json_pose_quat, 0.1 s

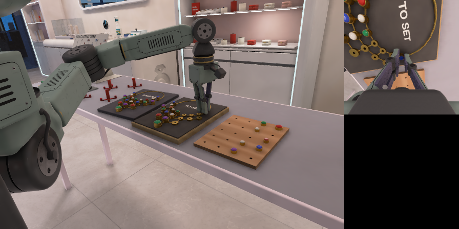R 730 -202 46, 0 0 -100, 83 -56 0, 11. Base. Camera 23 -373 346, 85 35 -40, 35 -93 -9
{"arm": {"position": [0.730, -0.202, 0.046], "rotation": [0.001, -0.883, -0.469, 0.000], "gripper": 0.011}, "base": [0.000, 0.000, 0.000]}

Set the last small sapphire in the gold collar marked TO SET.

{"arm": {"position": [0.730, -0.202, 0.048], "rotation": [0.001, -0.883, -0.469, -0.001], "gripper": 0.026}}
